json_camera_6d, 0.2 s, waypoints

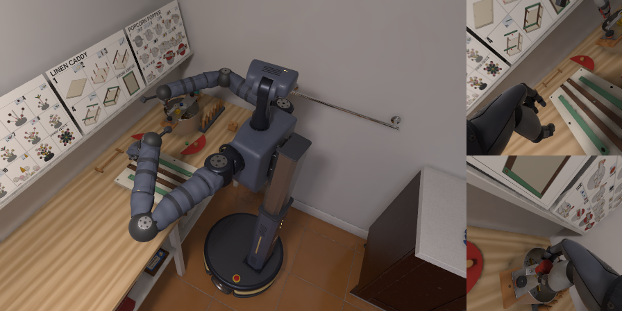R -362 -272 1545, 4 50 86, -34 -80 49, 12, tips 15 34 123, 23 61 125, 6 61 125, -10 42 56, -22 42 51. L -386 18 1240, -6 65 75, 81 47 -34, 25, tips 15 -19 124, 15 -74 125, 6 -44 74, -10 -40 66, -21 -39 60. Base. Camera 2090, 7 -66 -75
{"right": {"position": [-0.362, -0.272, 1.545], "rotation": [-0.939, 0.315, -0.136, -0.341, -0.804, 0.487], "gripper": 0.012, "thumb": [0.015, 0.034, 0.123], "index": [0.023, 0.061, 0.125], "middle": [0.006, 0.061, 0.125], "ring": [-0.010, 0.042, 0.056], "little": [-0.022, 0.042, 0.051]}, "left": {"position": [-0.386, 0.018, 1.240], "rotation": [0.582, -0.589, 0.561, 0.811, 0.473, -0.344], "gripper": 0.025, "thumb": [0.015, -0.019, 0.124], "index": [0.015, -0.074, 0.125], "middle": [0.006, -0.044, 0.074], "ring": [-0.010, -0.040, 0.066], "little": [-0.021, -0.039, 0.060]}, "base": [0.000, 0.000, 0.000]}

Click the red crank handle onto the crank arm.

{"right": {"position": [-0.365, -0.272, 1.560], "rotation": [-0.934, 0.331, -0.131, -0.353, -0.808, 0.472], "gripper": 0.000, "thumb": [0.017, 0.051, 0.117], "index": [0.022, 0.052, 0.122], "middle": [0.006, 0.054, 0.121], "ring": [-0.011, 0.042, 0.056], "little": [-0.021, 0.041, 0.052]}, "left": {"position": [-0.386, 0.019, 1.240], "rotation": [0.585, -0.598, 0.548, 0.809, 0.475, -0.345], "gripper": 0.024, "thumb": [0.015, -0.019, 0.124], "index": [0.015, -0.074, 0.125], "middle": [0.006, -0.044, 0.074], "ring": [-0.010, -0.040, 0.066], "little": [-0.021, -0.039, 0.060]}, "base": [0.000, 0.000, -0.001]}
